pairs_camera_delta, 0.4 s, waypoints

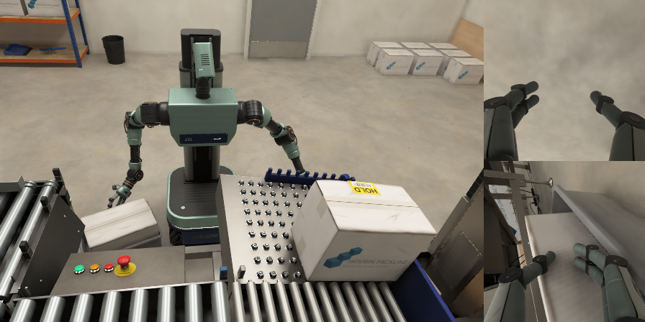R -718 269 1829, -44 82 -37, 15 47 87, 26, tips 0 -22 145, 12 21 147, -12 21 147. L 344 290 2113, -11 66 74, -84 34 -43, 79, tips 0 49 145, 12 -47 147, -12 -47 147. Camera 1613, 7 -78 -62

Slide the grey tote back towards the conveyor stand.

R: position x=+12 y=+7 z=-9 rotation rx=+0.0 ry=-0.4 rz=-0.2 grip=+1 thumb thumb_x=+0 thumb_y=-1 thumb_z=+0 index index_x=+0 index_y=+0 index_z=+0 middle middle_x=+0 middle_y=+0 middle_z=+0 | L: position x=+0 y=+0 z=+0 grip=+1 thumb thumb_x=+0 thumb_y=+0 thumb_z=+0 index index_x=+0 index_y=+0 index_z=+0 middle middle_x=+0 middle_y=+0 middle_z=+0
